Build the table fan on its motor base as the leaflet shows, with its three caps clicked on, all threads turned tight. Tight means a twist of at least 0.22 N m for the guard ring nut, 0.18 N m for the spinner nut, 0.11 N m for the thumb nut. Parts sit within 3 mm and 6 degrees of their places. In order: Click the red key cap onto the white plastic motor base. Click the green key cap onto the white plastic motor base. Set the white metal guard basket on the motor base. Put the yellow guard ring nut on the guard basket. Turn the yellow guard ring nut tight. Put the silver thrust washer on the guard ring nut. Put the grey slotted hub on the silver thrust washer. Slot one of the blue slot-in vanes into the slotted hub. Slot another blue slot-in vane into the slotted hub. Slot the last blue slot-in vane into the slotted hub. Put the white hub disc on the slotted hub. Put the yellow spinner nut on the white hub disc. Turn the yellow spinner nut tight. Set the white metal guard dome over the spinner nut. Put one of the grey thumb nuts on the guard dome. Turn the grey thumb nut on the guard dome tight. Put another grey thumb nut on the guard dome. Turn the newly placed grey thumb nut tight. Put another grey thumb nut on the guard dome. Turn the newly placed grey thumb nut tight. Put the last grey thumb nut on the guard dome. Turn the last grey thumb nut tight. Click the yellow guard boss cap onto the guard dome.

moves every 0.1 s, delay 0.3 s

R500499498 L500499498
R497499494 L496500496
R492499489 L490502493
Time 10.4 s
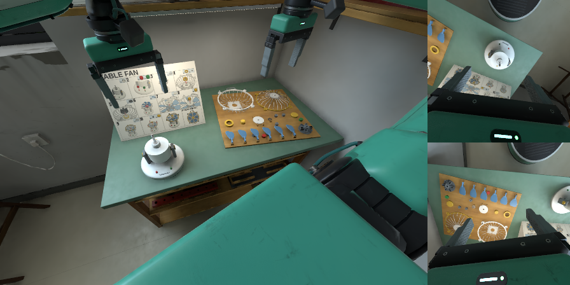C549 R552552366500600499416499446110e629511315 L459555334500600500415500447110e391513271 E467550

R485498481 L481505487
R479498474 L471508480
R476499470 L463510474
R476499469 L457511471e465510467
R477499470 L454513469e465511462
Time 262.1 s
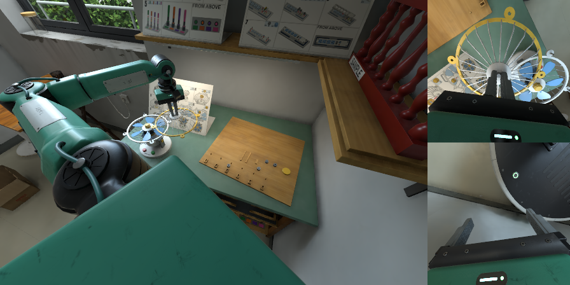C548 R531761153499600501492499600110e509621125 L452613394501600500408501462009e378561331 E546549

L454501500
L468508500
L483512500
L495513500
L500508500
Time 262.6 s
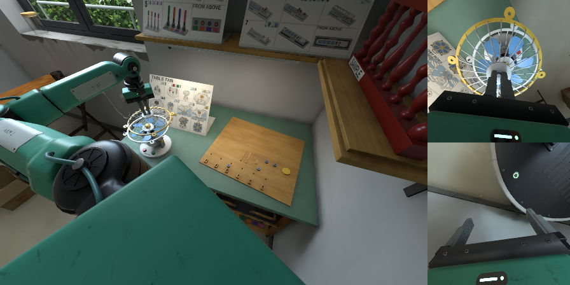C548 R532761153499600501492499600110e510621125 L423613394501600500409501459009e371564316 E546549

hold
hold
hold
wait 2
L503499499
hold
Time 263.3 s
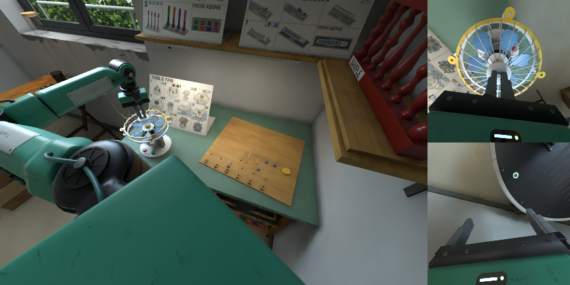C548 R532761153499600501492499600110e510621125 L419617394500600500409500459009e371564315 E546549

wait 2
L501500500
L501501501499499500500
L501503501e501504502
L502504501
L501504500
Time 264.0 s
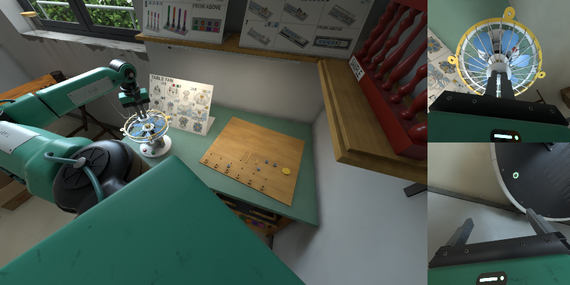C548 R532761153499600501492499600110e510621125 L420618394500600500409500459009e371564315 E546549

L501504499
L501504499
L501503500
L501504500
L501504500
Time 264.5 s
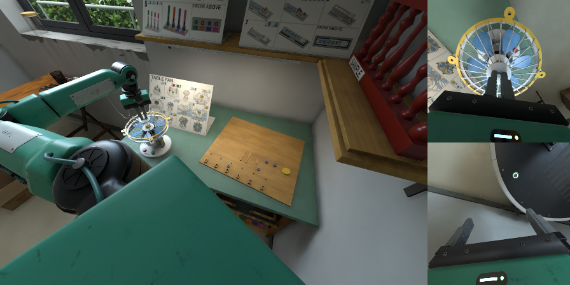C548 R532761153499600501492499600110e510621125 L420620395500600499409500458009e371564316 E546549

L501504500
L501504499
L501503499
hold
hold
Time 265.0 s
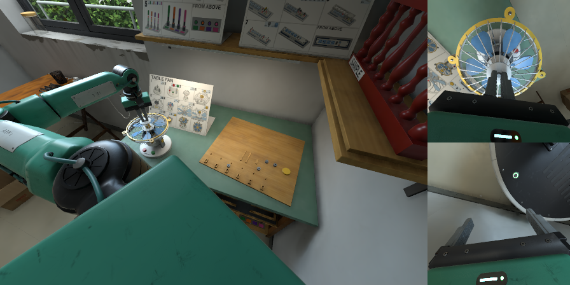C548 R532761153499600501492499600110e510621125 L420623395500600499409500458009e371564316 E546549

hold
L501499500500500500511
hold
hold
hold
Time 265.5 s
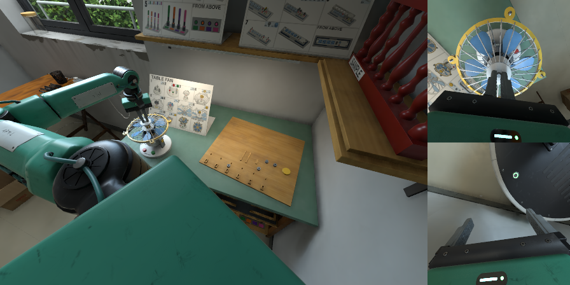C548 R532761153499600501492499600110e510621125 L420624395500600499409500458020e371564316 E546549

L501495499
L501488499
L507482498500497500500
L518480494500489500500e503502506
L532486489500480500503e505503510
L545501485500472500500e507500515
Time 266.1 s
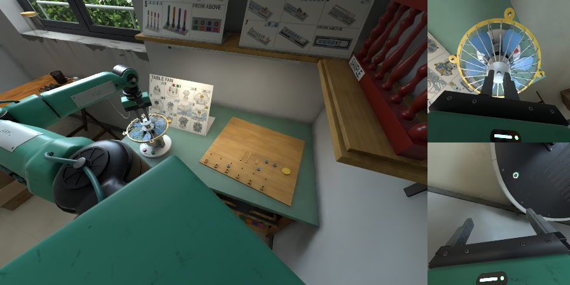C548 R532761153499600501492499600110e510621125 L420621395500600499409500458020e371564316 E546549

L553513482500467500500e508498518
L555516481500465500500e511497523
L556517481500465500500e514494528
L555519481500465500500e518494532
L554520481500466500500e521495534
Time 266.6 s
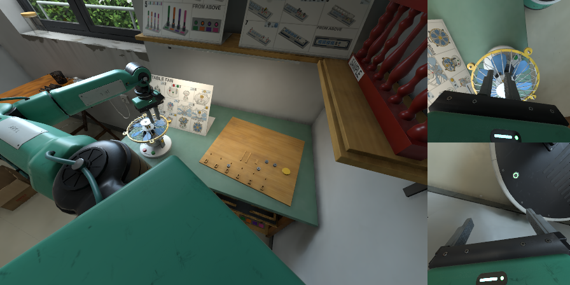C548 R531762153499600501492499600110e510622125 L441620387500600500438500422023e375564324 E546549

L554522482500466500500
L553523482500466499503
L552524482500467499500
L552525481500467500500
L553525481500466500500
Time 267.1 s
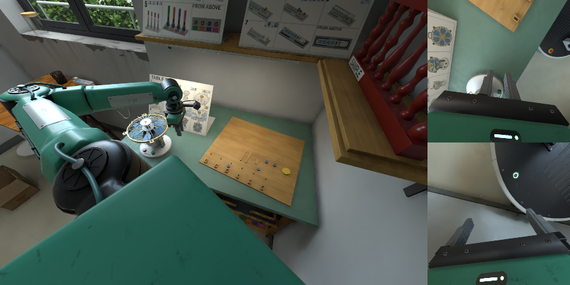C548 R531761153499600501492499600110e510621125 L470631377499600500497500400025e388560344 E546549

L553524482501467499500
L552525482501467499500
L552525481500467500500e560501534
L551523482500467500500
L546522484500470499500
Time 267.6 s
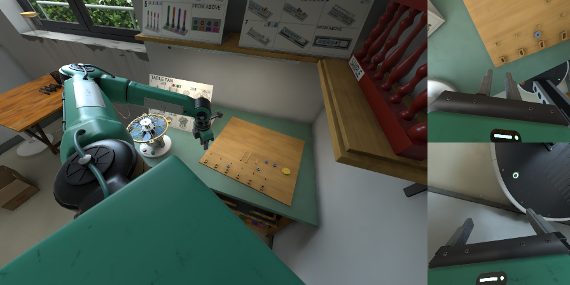C548 R531761153499600501492499600110e509621125 L498645367500600500556500417026e414558366 E546549

L535522486500476499500
L523519491501484500500
L511516495501492500500
L504511498
L500505499500500499500
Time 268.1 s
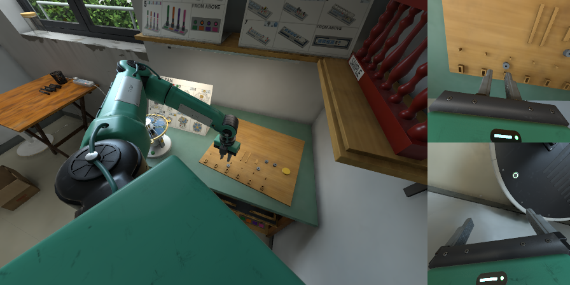C548 R531761153498600501492499600110e509621125 L521658359500600500590500456026e441562376 E546549

hold
hold
hold
hold
hold
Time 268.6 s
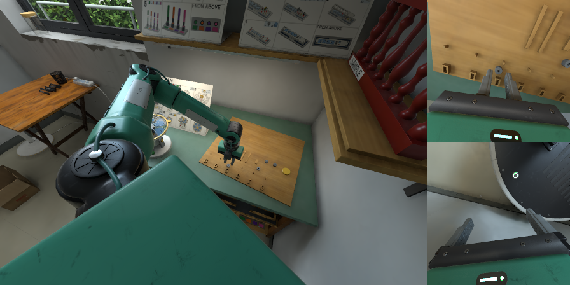C548 R531761153499600501492499600110e509621125 L523663358500600500591500460026e442564376 E546549

L499499499
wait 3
L500502499500505500500
L500506499500510500500
L500509499500512500500
L500510499500511500500
L500510499500507500500e506501501
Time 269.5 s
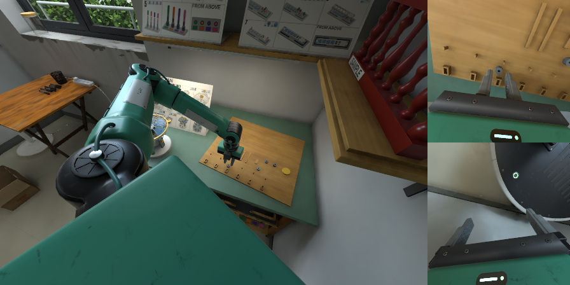C548 R531761153499600501492499600110e509621125 L523664358500600500588500453026e443564376 E546549

L500509498
L500504499
hold
hold
L500499499500500500474
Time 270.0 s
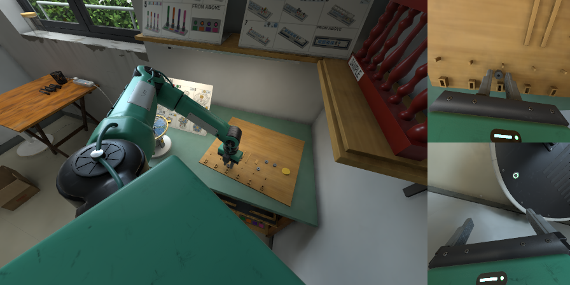C548 R531762153498600501492499600110e509621125 L523669358500600500583500444026e445566377 E546549

hold
hold
hold
hold
hold
